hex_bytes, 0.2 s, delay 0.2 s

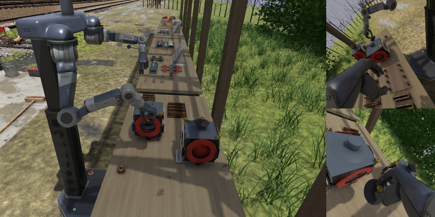R -55 630 984, 2 100 0, 88 -2 48, 13, tips 16 32 123, 24 60 125, 7 60 125, -10 42 56, -22 42 51. L -144 537 1545, 0 100 0, -16 0 99, 34, tips 15 -22 124, 24 -71 125, 7 -72 125, -10 -40 66, -22 -39 60. Base. Camera 841, 2 48 87, 100 -5 0

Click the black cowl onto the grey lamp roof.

9BC8ED6BF7F47E87FEFFF800800800800800800800800800800800800800800800800800800800800800A51800800800800800800800800800800800800800800800800800800
